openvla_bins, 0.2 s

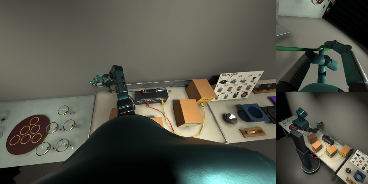R -344 -70 747, -96 18 21, -28 -48 -83, 24, tips 0 30 106, 14 8 153, -13 8 152. Base. Camera 1708, 0 -51 -86

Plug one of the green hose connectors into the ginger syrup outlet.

123 111 94 127 105 141 16 128 128 128 128 128 128 128 128 128 128 128 128
